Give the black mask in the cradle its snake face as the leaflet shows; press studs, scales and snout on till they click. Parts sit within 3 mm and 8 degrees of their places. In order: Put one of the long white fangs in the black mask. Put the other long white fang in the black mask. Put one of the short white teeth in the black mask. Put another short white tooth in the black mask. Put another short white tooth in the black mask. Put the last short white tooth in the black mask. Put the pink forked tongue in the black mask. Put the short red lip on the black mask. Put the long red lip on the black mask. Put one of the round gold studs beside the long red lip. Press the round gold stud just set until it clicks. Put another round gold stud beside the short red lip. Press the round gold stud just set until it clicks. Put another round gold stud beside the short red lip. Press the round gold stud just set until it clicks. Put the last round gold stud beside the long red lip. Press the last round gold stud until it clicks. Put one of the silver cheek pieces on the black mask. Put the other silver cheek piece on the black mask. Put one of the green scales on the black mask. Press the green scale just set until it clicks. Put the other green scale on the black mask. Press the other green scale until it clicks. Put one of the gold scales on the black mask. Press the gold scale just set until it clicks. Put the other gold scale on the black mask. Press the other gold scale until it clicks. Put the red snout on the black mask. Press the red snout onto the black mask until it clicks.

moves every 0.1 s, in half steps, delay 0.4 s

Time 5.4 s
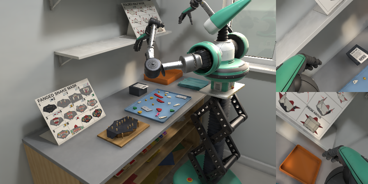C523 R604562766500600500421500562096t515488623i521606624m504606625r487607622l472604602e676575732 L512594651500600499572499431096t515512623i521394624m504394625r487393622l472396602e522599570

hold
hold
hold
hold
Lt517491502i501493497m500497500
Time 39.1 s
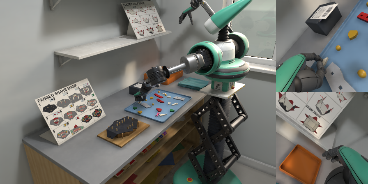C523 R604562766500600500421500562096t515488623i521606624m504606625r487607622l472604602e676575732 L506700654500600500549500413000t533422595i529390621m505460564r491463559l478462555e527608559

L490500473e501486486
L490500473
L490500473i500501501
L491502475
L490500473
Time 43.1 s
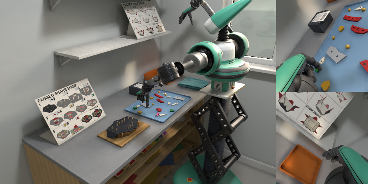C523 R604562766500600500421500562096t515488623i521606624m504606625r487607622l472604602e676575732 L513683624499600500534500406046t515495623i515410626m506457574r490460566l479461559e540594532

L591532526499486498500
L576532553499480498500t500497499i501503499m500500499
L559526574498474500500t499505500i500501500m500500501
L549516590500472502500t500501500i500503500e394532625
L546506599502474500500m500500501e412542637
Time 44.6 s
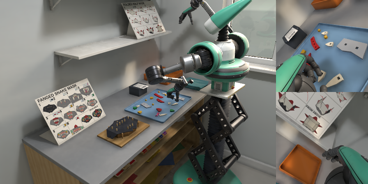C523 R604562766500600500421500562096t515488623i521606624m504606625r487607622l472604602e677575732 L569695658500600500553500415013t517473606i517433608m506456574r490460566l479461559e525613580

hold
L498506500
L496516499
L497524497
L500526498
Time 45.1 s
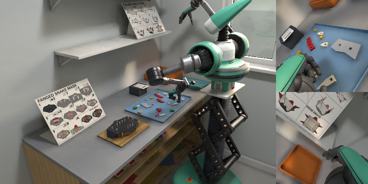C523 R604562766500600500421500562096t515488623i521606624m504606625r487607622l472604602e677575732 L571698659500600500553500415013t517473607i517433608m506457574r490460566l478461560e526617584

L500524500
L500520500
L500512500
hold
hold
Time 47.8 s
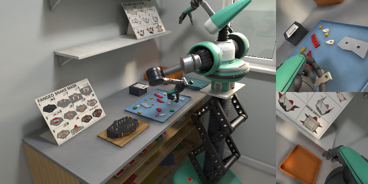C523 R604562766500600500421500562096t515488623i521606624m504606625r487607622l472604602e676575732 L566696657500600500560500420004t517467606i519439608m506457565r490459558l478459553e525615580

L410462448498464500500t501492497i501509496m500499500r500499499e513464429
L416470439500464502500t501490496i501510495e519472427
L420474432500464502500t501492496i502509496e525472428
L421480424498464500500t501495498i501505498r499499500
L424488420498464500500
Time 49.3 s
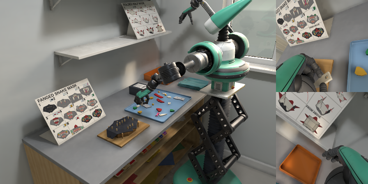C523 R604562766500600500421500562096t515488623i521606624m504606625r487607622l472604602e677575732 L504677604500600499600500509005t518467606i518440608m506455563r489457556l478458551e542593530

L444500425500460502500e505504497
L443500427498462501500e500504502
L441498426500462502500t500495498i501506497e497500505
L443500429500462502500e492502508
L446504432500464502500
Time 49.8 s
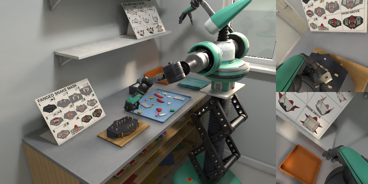C523 R604562766500600500421500562096t515488623i521606624m504606625r487607622l472604602e676575732 L488677583500600499590501544005t518467606i518440608m506455563r489457556l478458551e546591526

L453512439498468501500i501507497
L467524457498476501500i501506497
L481534477500488500500t501494497i501507496
L492524490500496500500t501492497i501508496
Lt501491496i502509495
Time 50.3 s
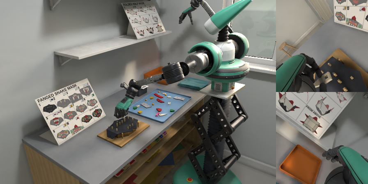C523 R604562766500600500421500562096t515488623i521606624m504606625r487607622l472604602e676575732 L473678563499600498569502572005t518467606i518440608m506455563r489457556l478458551e544592527

L502500500t501492497i502508496
Lt500496498i501505497
L501500504498500501500
L506504520493498503500
L513508534487498501500
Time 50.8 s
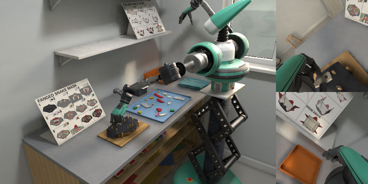C523 R604562766500600500421500562096t515488623i521606624m504606625r487607622l472604602e676575732 L468684557499600498560502580005t518467606i518440608m506455563r489457556l478458551e541594531

L510506527
L504502511
hold
L500500500500500500500
L500502500
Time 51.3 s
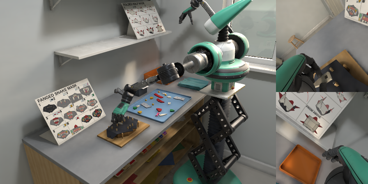C523 R604562766500600500421500562096t515488623i521606624m504606625r487607622l472604602e676575732 L469685560498600493560507580005t518467606i518440607m506455563r489457556l478458551e539595533

L500512500504498501500
L500520500508498500500
L500520498
L500518498
L502516500
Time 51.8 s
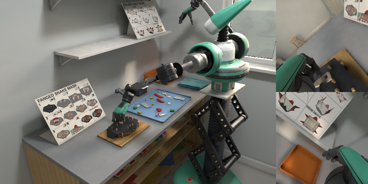C523 R604562766500600500421500562096t515488623i521606624m504606625r487607622l472604602e676575732 L470685562498600491560508580005t518467606i518440607m506455563r489457556l478458551e538596534

L500514500
L500514500
L500514500e492498508
L500510500
L500504500
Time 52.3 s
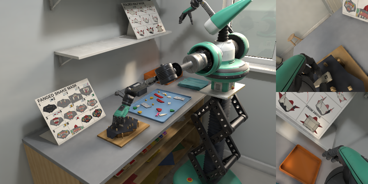C523 R604562766500600500421500562096t515488623i521606624m504606625r487607622l472604602e676575732 L470690562498600495559505581005t518467606i518440607m506455563r489457556l478458551e537596535

L502504499
hold
hold
Lt500498499i500503499
Lt500500501i500501500
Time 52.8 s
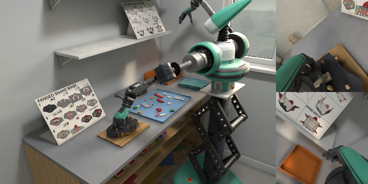C523 R604562766500600500421500562096t515488623i521606624m504606625r487607622l472604602e677575732 L470693562498600495559505581005t518467606i518440607m506455563r489457556l478458551e536596537

Lt500501500i500499500
L500498500t500502501i500498500
L500500500t500503500i500498500
L500498500t500503500i500498500
L500488500t500503500
L500476500m500500501
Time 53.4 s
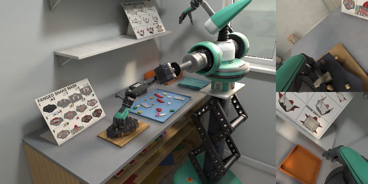C523 R604562766500600500421500562096t515488623i521606624m504606625r487607622l472604602e677575732 L470693562498600495559505581006t518468606i518438608m506455563r489457556l478458551e536597537

L500470500i500499500m500501505r500500503l500501501
L500470500m500502507r500502506l501502505
L500470500m500502508r500501504l501502504
L500472500m500500506r500502506l501501506
L500482500m500500504
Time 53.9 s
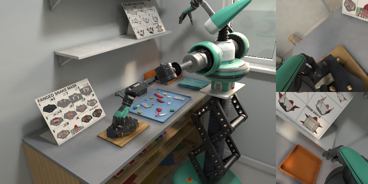C523 R604562766500600500421500562096t515488623i521606624m504606625r487607622l472604602e676575732 L470690562498600495559505581011t518472606i518436608m506455563r489457556l478458551e537596536

L500494500l500501504
Lr500500502l500500502
hold
L502496500500502500500t499501500i499498500l501500501
L505480503500506500500m500499501
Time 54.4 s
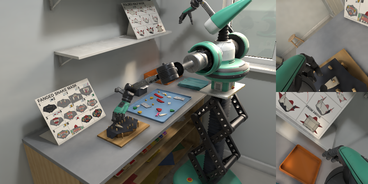C523 R604562766500600500421500562096t515488623i521606624m504606625r487607622l472604602e676575732 L470684562498600495559505581011t518472606i518435608m506457573r490459564l479460558e539594533

L512464509500512500500t500501500
L524468520500522500500
L535482527500530498500
L540492530500536498500
L542496532500538498500
L540498532500538498500
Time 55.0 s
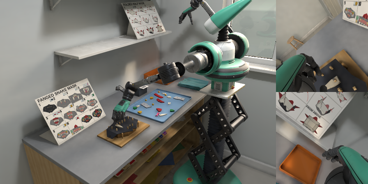C523 R604562766500600500421500562096t515488623i521606624m504606625r487607622l472604602e676575732 L471680563498600495563505578013t517472606i517433608m506456574r490459566l479461560e541593531

L540500532500536498500e524496479
L540500532500536498500e524500479
L540500532502536499500
L540498532502536499500
L542502532500538498500
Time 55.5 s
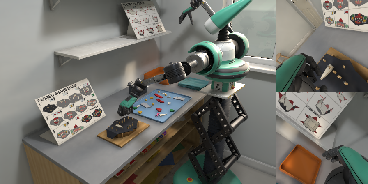C523 R604562766500600500421500562096t515488623i521606624m504606625r487607622l472604602e676575732 L481677571498600495584504554013t517473606i517433608m506456574r490459566l479461560e547591525

L540500532500538498500
L540500532502536499500
L540500532502536499500
L540498532500538498500
L540498532500538498500
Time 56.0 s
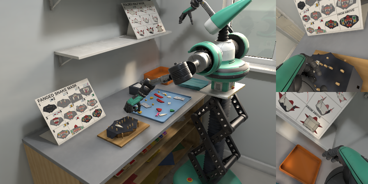C523 R604562766500600500421500562096t515488623i521606624m504606625r487607622l472604602e676575732 L492677580498600496597502523013t517473606i517433608m506456574r490459566l479461560e553590520

L540500532502536499500
L540502532502536499500
L540502532500536498500
L540504532500536500500e505500497
L542508532502538500500e505502497
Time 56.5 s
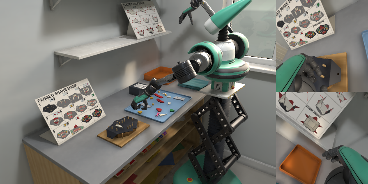C523 R604562766500600500421500562096t515488623i521606624m504606625r487607622l472604602e676575732 L502677588499600497599501488013t517473606i517433608m506456574r490459566l479461560e557588518

L542514532502538499500
L542516531500536498500
L542520531500536498500
L544524533502536499500
L546528531502538499500
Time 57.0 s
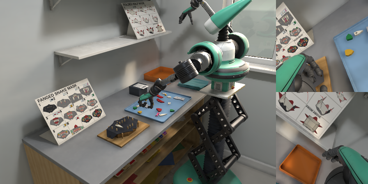C523 R604562766500600500421500562096t515488623i521606624m504606625r487607622l472604602e676575732 L513679597499600498590500456013t517473606i517433608m506456574r490459566l479461560e559587517

L546532531502538500500
L548536532502536500500
L550538530500536500500
L549536528500534498500
L545534527500532498500
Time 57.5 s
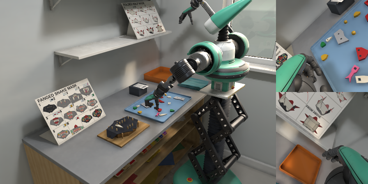C523 R604562766500600500421500562096t515488623i521606624m504606625r487607622l472604602e677575732 L525685606500600499569500428013t517473606i517433608m506456574r490459566l479461560e554588520

L538526523502528500500
L529520515502520500500
L517510508500510500500
L505502503500504500500
hold
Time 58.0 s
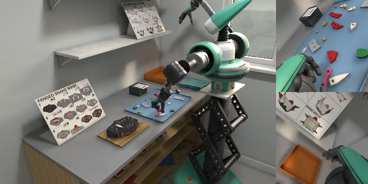C523 R604562766500600500421500562096t515488623i521606624m504606625r487607622l472604602e677575732 L538694614500600500542500409013t517473606i517433608m506456574r490459566l479461560e546592526

hold
hold
hold
L501514502
L501528502500498500500
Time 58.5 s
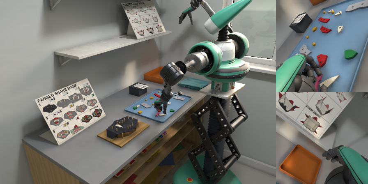C523 R604562766500600500421500562096t515488623i521606624m504606625r487607622l472604602e677575732 L542697616500600500533500406013t517473606i517433608m506456574r490459566l479461560e543594528

L501532502
L502528500
L500524500
L500518500
hold
L500504498
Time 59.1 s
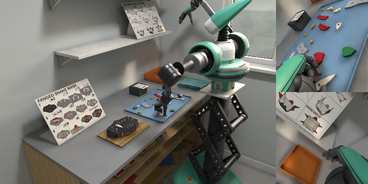C523 R604562766500600500421500562096t515488623i521606624m504606625r487607622l472604602e677575732 L542703617500600500534500406013t517473606i517433608m506456574r490459566l479461560e541597531

Li500500501
Lt500500501
Lt500498501i500502501
L500502498t500495501i500504501
Li500504501
L500502498i500505500
Li500505500
Lt500499500
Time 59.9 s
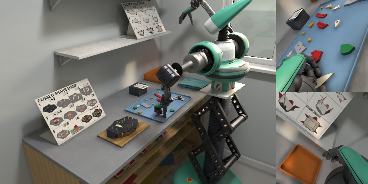C523 R604562766500600500421500562096t515488623i521606624m504606625r487607622l472604602e677575732 L542705617500600501534501406012t517473606i517434607m506456574r490459566l479461560e539598533

Lt500501499i500501499
L500496498t501496497i501505497m500500497r500500498l500500498
L500486498t501491495i502509495r500500497
L500470500t501492496i501508496m500500497l501500497
L502462500t500496498i501505498m500500497r500500497l501499497
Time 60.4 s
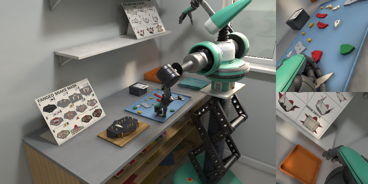C523 R604562766500600500421500562096t515488623i521606624m504606625r487607622l472604602e677575732 L542705617500600501534501406005t517468607i518439608m506456574r490459566l479461560e539598533

L502472500t500498498i501504498m500500497r500500497
Lm500500497l500500498
Lt500498499m500500497r500499497l500500498
Lm500500497l500500498
hold
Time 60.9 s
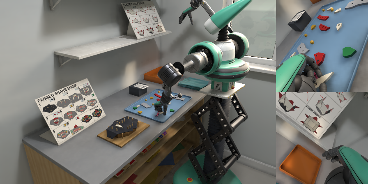C523 R604562766500600500421500562096t515488623i521606624m504606625r487607622l472604602e676575732 L542700617500600500534500406005t518468606i518439607m506456571r490459563l479461557e542596530

Lt500496498i501506498m500500497r500499497l500499498
L491490510500504500500
L475474527500512500500
L462460540500518500500m500499498r500499499l500499499
L452448546500522500500
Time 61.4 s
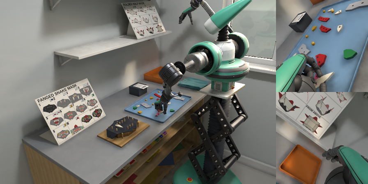C523 R604562766500600500421500562096t515488623i521606624m504606625r487607622l472604602e677575732 L542699617500600500534500406005t518468606i519439607m506456566r490459559l479460553e542595529

L446444538500524498500
L441446517500524498500
L438450500500524500500t500495498i501507497
L436458477500526500500
L432466449500528498500t500496498i500506497
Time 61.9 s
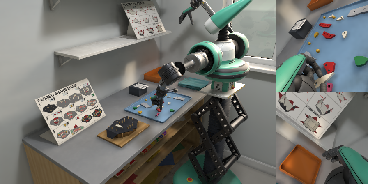C523 R604562766500600500421500562096t515488623i521606624m504606625r487607622l472604602e677575732 L535691624500600500523500403005t518468606i519440608m506455563r490457556l478459551e541595531

L431476428502528499500t500495498
Re502500500 L433488418502530499500t500494497i501507496e519498482
L436496413502534499500t500492496i502509495
L438498413502536500500t500491496i502510495
L441500418500536500500t501490495i502511494
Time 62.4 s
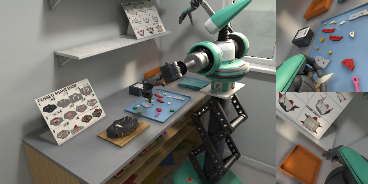C523 R604562766500600500421500562096t515488623i521606624m504606625r487607622l472604602e677575732 L517679621501600499500499400005t518468606i519440608m506455562r490457556l478458551e543592529

L439500426500538500500t501489494i502512493
L437500429500540500500
L433502429500538500500
L432510430500534500500
L434522433498530500500
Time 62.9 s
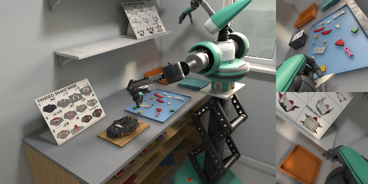C523 R604562766500600500421500562096t515488623i521606624m504606625r487607622l472604602e677575732 L500677599502600501470502405005t518468607i518440608m506455562r490457556l478458551e545592527

L450536449498522500500
L475548476
L494544492
L500524498t500491495i502510494
Lt500494497i502507496r500499499
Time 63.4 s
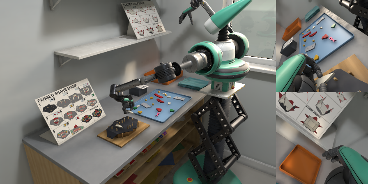C523 R604562766500600500421500562096t515488623i521606624m504606625r487607622l472604602e677575732 L483679580503600503442504419005t518468607i518440608m506455562r490457556l478458551e535596539

Lt499496498i501506497
hold
L501502502496500499500
L503504507491500494500
L503504507492502492500
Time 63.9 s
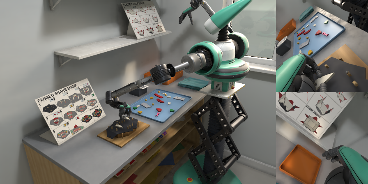C523 R604562766500600500421500562096t515488623i521606624m504606625r487607622l472604602e677575732 L480687576503600502438503422005t518468607i518440608m506455562r490457556l478458551e531600545

hold
L500500500
hold
hold
L500498500500492500500
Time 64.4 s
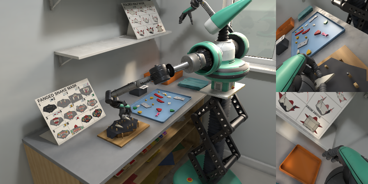C523 R604562766500600500421500562096t515488623i521606624m504606625r487607622l472604602e677575732 L480687577506600497438502422005t517468607i518440608m506455562r490456556l478458551e530601548

L500500500500488500500
L500500498500492500500
hold
hold
hold
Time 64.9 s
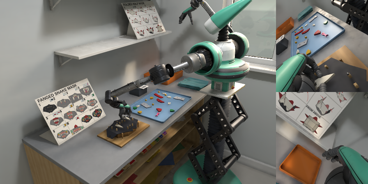C523 R604562766500600500421500562096t515488623i521606624m504606625r487607622l472604602e677575732 L480687577507600497439502421005t517468607i518440608m506455562r490456556l478458551e530601548

L500504500500500498500
L500508500
L500512500
L500512500e491502512
L500514500
L500514502
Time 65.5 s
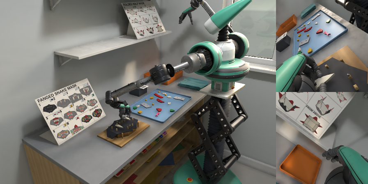C523 R604562766500600500421500562096t515488623i521606624m504606625r487607622l472604602e677575732 L480688577508600497442502418005t517468607i518440608m506455562r490456556l478458551e530601547

L500516500t500495498
L498514500t500496498
L500510500
L500506500
hold
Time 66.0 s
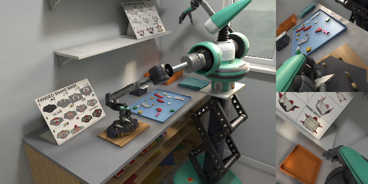C523 R604562766500600500421500562096t515488623i521606624m504606625r487607622l472604602e677575732 L480692577508600498442503418005t517468606i518440608m506455562r490456556l478458551e529603550

L500502500i501507496
Lt501495498i502508496
Lt501493497i502509495
Lt501495498i502507496
Lt500498500i500502499
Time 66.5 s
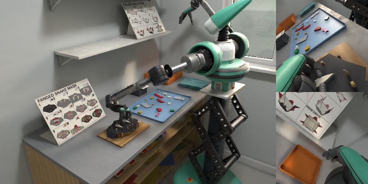C523 R604562766500600500421500562096t515488623i521606624m504606625r487607622l472604602e677575732 L480694577508600498442503418005t517467606i518440608m506455562r490456556l478458551e529604551

L500500500t499501500i499499500
Lt499502500i499498500
Lt499503500i499498500
Lt500503500i500498500
L500498500t500503500i500498500
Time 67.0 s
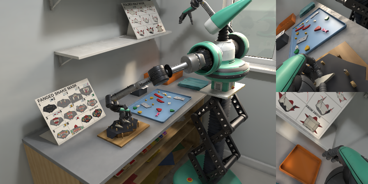C523 R604562766500600500421500562096t515488623i521606624m504606625r487607622l472604602e677575732 L480694577508600498442502418005t518467606i519440608m506455562r490456556l478458551e529604551

L500486498i500498500
L500474498i499498500m500500501r500501501l500500501
L500470498t500499501m500501505r500502504l501502503
L502470500i500499500m500502507r500504505l501502505
L502470500m500502508r500502506l500501503
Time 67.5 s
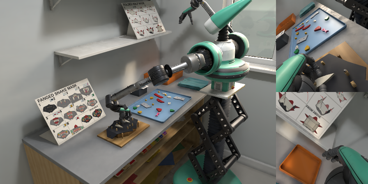C523 R604562766500600500421500562096t515488623i521606624m504606625r487607622l472604602e677575732 L480693577508600497442502418010t517471606i518437608m506455562r490456556l478458551e529604551

L500472500m500500506r500501503l500500502
L500482500m500499505r500501503l500500502
Lr500500502
Lr500500502
Lr500500502l500500502
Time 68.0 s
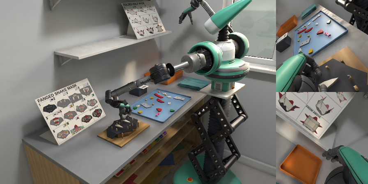C523 R604562766500600500421500562096t515488623i521606624m504606625r487607622l472604602e677575732 L480686577508600497442502418009t517471607i518435608m506457570r490460562l478460555e530600547

L501496502t500503500i499498500r500500502
L505478512
L515462524500498500500i500498500l501501501
L531466553500496500500
L543480578500494500500
L550492592500494500500
